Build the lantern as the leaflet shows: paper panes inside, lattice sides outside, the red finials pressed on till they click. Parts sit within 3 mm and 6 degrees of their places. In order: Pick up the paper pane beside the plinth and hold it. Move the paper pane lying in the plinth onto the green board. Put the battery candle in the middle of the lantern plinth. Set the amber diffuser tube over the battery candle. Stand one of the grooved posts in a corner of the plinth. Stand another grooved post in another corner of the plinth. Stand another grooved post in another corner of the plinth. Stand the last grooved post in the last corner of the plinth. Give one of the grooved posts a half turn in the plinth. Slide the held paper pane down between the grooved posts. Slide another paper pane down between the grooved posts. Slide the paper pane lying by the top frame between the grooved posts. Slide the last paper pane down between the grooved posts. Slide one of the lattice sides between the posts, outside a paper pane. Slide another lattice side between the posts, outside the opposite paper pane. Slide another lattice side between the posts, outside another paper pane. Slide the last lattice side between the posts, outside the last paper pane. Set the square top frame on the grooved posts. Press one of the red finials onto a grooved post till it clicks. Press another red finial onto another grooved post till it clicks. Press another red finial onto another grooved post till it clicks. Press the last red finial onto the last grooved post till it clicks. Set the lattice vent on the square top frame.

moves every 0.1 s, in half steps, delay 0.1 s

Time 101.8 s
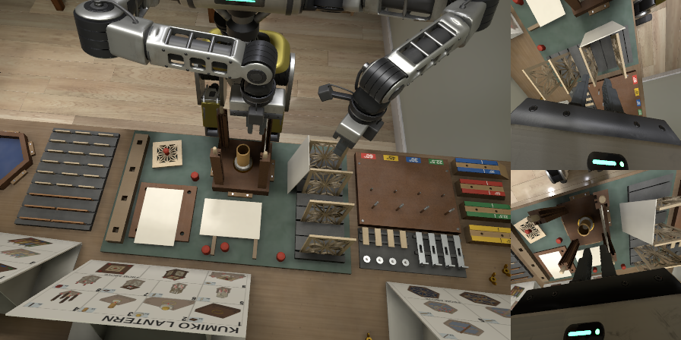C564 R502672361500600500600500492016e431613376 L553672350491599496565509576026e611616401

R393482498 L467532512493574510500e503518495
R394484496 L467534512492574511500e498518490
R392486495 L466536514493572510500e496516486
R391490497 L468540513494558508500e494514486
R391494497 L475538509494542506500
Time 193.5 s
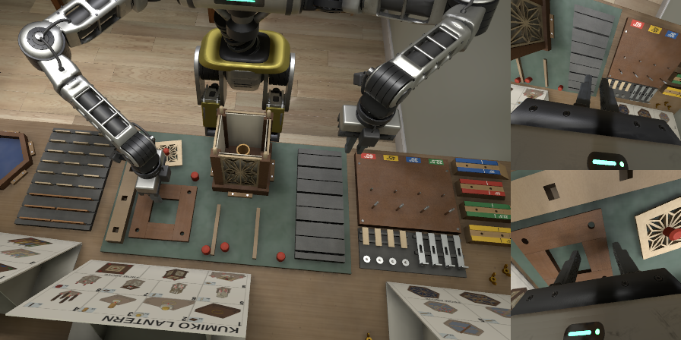C564 R440726345501600500506500600059e391640389 L560670348500600500600500493016e610618400

R500522500
hold
hold
R500500500500500500460
R500500500500500500460
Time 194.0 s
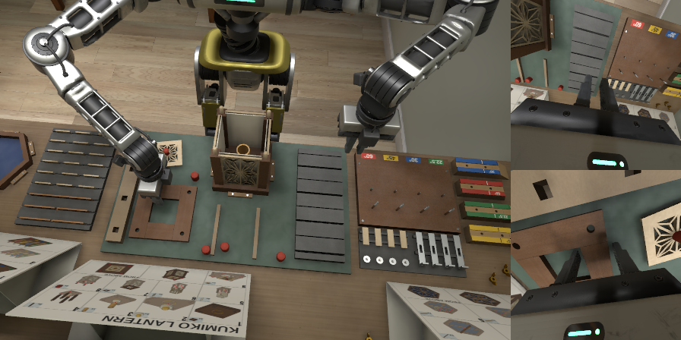C564 R440730345501600499506501600059e392642389 L560670348500600500600500493016e610617400

R500500500500500500460
R500500500500500500490
R500500500500500500490
R500500500500500500490
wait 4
R500474500e498478499
R500444500e490468506
R503414499e485458510
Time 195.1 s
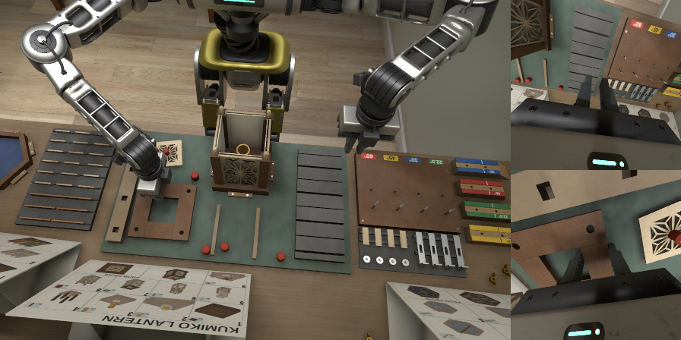C564 R440726345501600499506501600044e392641389 L560670348500600500600500493016e610618400

R504398502500496500500
R507392504500490500500
R512392507500482500500
R516392508499476502500
R521394511499472502500
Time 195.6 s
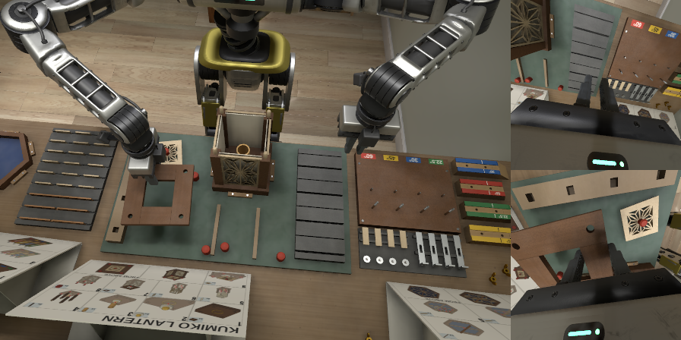C564 R442698346501600499496501600044e388629392 L560670348500600500600500493016e610617400

R530396516500464500500
R539400521500458500500e515452501
R549408528500448500500e522452498
R556416534500440500500
R565430539502432501500
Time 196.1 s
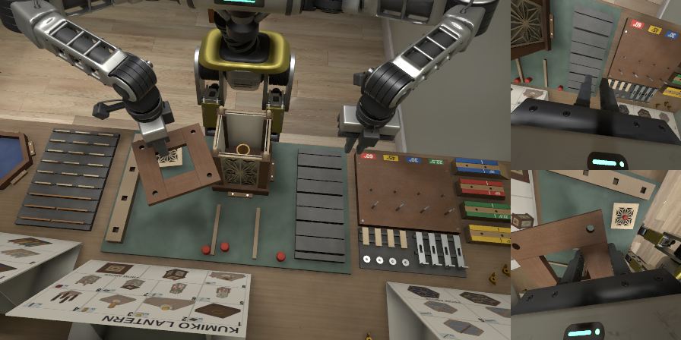C564 R452672352501600499457501590044e391616393 L560670348500600500600500493016e610618400

R572448543502426501500
R576470545500424500500
R576488545500424500500
R574508544500426500500
R571522542501430498500
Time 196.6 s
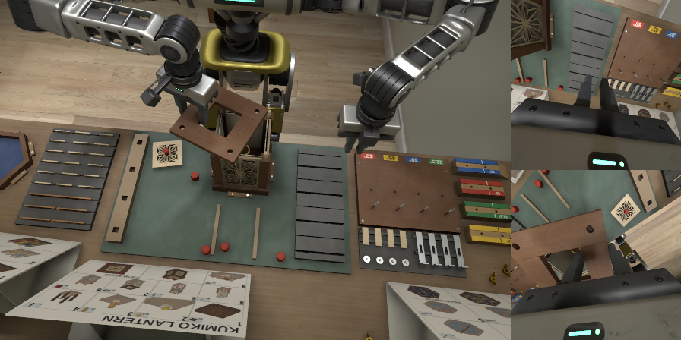C564 R472662364499600500409499540044e402611387 L560670348500600500600500493016e610618400

R555534533501448498500
R536536521501468498500
R519534510501486498500
R507526504
R502514501
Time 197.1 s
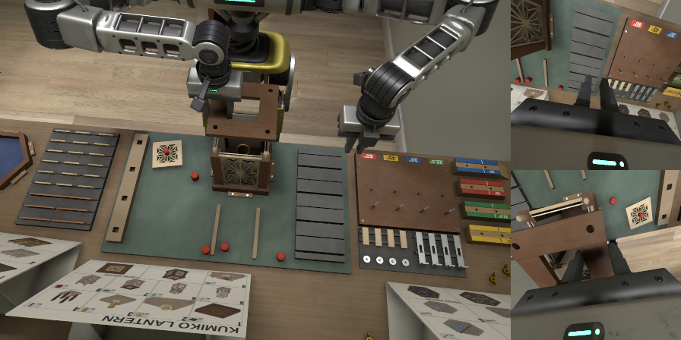C564 R483671370499600501400499507044e412614381 L560670348500600500600500493016e610618400

hold
hold
R499500486
R495500470
R495500466
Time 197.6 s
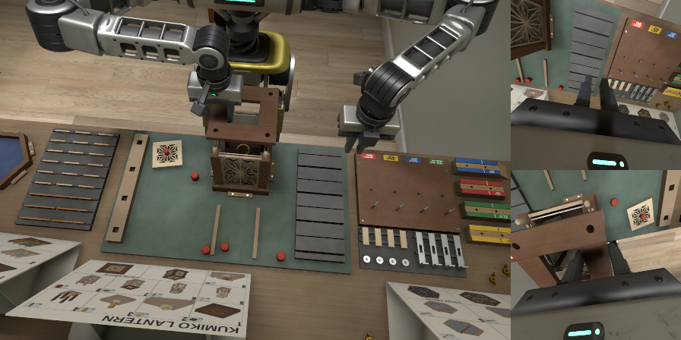C564 R483672368500600501400500507044e412615380 L560670348500600500600500493016e610618400

R497502467
R499508477
R498514487
R498510495
hold
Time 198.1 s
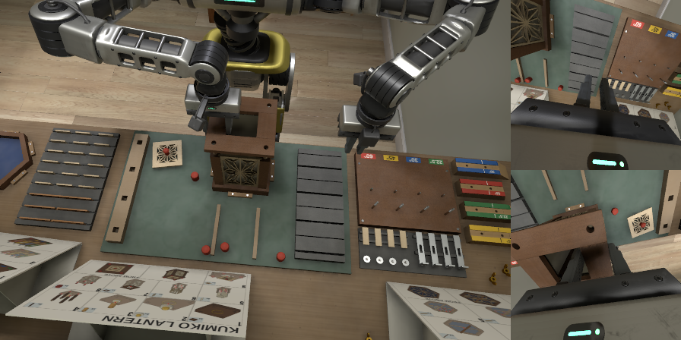C564 R482674362500600501400500507044e412617380 L560670348500600500600500493016e610618400

hold
R500500500
R501502498
hold
R502502501
hold
R500502500
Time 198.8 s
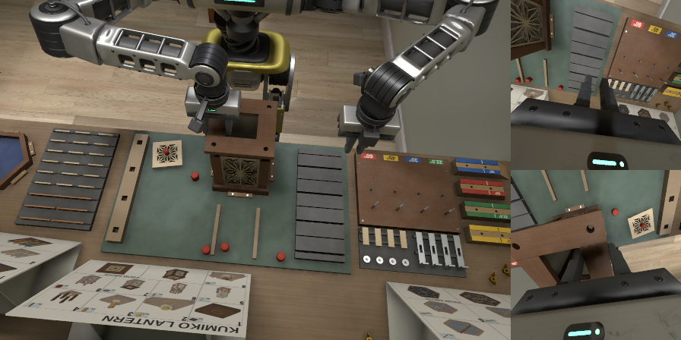C564 R482675362500600501400500507044e412618379 L560670348500600500600500493016e610618400

R500500500
hold
hold
R500500500
R500506500
R500510500
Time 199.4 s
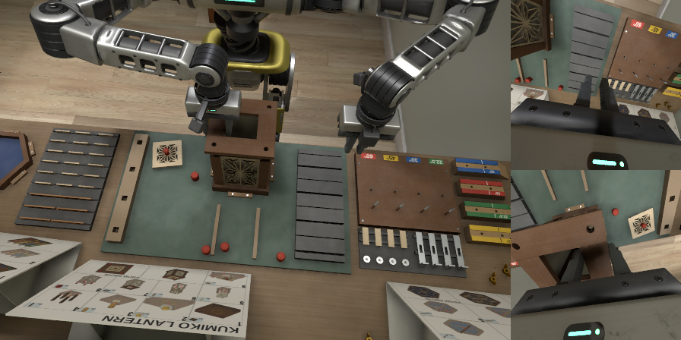C564 R482675362500600501400500507044e412618379 L560670348500600500600500493016e610618400

R500510500
R500508500
R500508500
R500510500
R500510500
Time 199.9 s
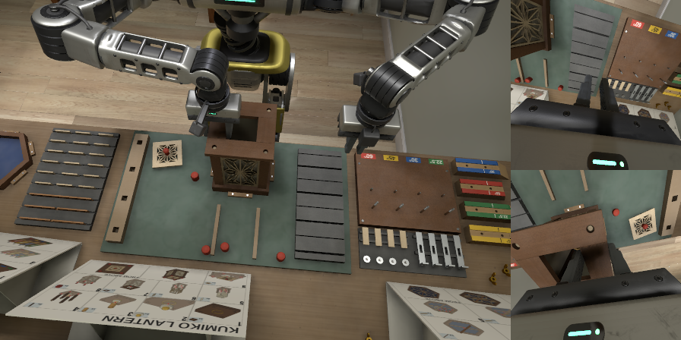C564 R482678362500600501400500507044e412620379 L560670348500600500600500493016e610618400

R500510500e502494501
R500510500e502494501
R500508500e498506499
R499508502e498506499
R500506500e498506499
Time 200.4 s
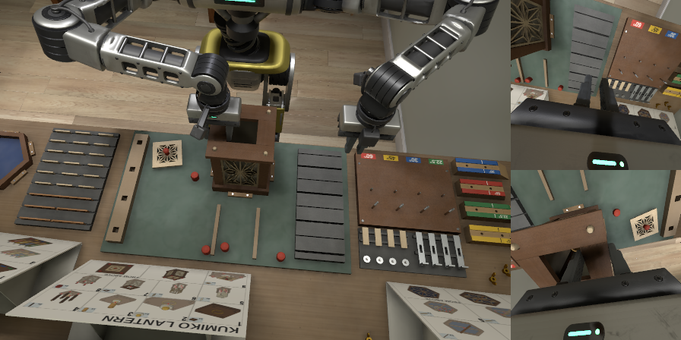C564 R482681362500600501400500507044e412620379 L560670348500600500600500493016e610618400

Re500502500
hold
hold
hold
R500502500499502502513
hold
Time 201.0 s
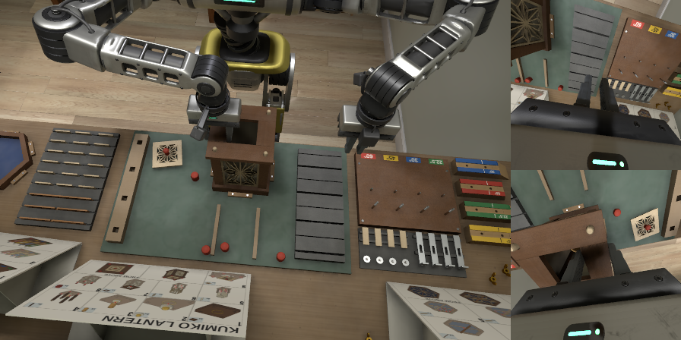C564 R482682362500600501400500507044e412620379 L560670348500600500600500493016e610618400

R500500500500500500500
hold
hold
hold
R500470500
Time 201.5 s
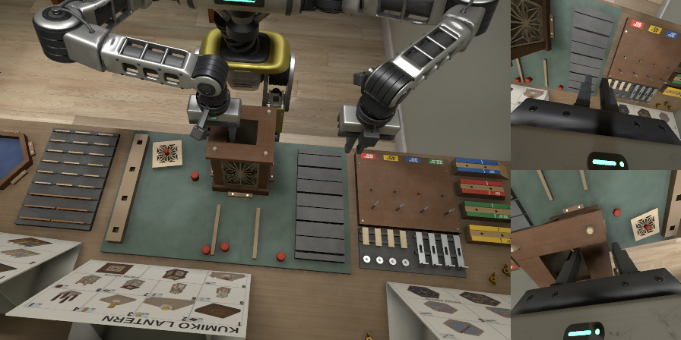C564 R482682362500600501400500508057e412620379 L560670348500600500600500493016e610618400

R497442505
R496438529498498499500
R491448559497496501484
R483456575496492500500
R473464581492486498500
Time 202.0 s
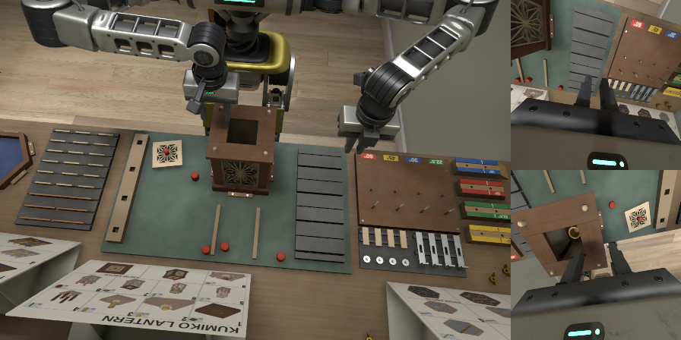C564 R480669370500600499400500505041e410614382 L560670348500600500600500493016e610618400

R455484576486476497500
R442508562480468499500
R443542526480468499500
R452570493483472498500
R463586471488476498500
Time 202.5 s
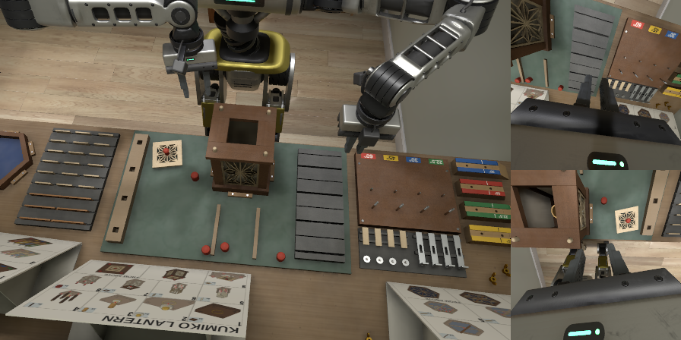C564 R468671384504599483402501481041e395614391 L560670348500600500600500493016e610618400

R474590459491482500500e467554512
R481588454494488499500e483548507
R488588451494490499500
R493588449494494499500
R495586450496496500500
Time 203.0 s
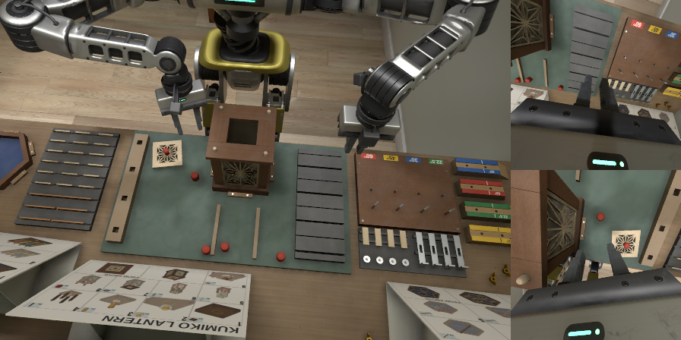C564 R462696373508597477406500467041e387629394 L560670348500600500600500493016e610618400

R498580452
R500572457
R502556467e513524489
R501540473e512514490
R502532479e512510490
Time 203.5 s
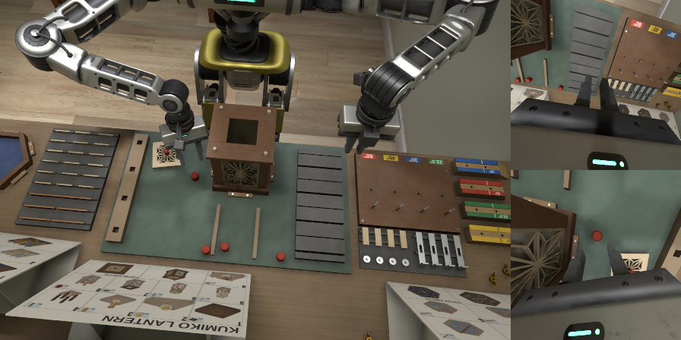C564 R462714362508597476406500466041e390640391 L560670348500600500600500493016e610617400

R503528481e508512493
R501518489
hold
hold
hold
R500516496
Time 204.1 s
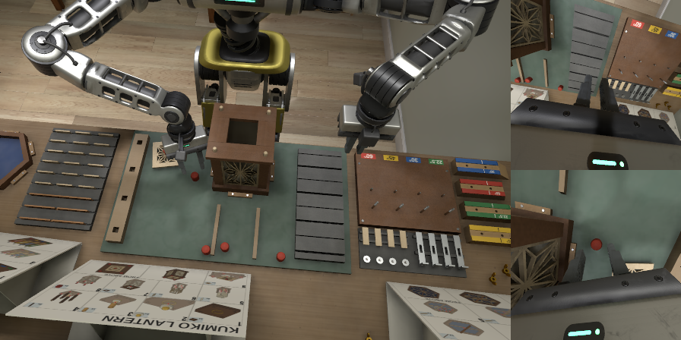C564 R462720358508597476406500466041e392642389 L560670348500600500600500493016e610618400

R500534491
R501542489
R502536492
R502520496498498499500
hold
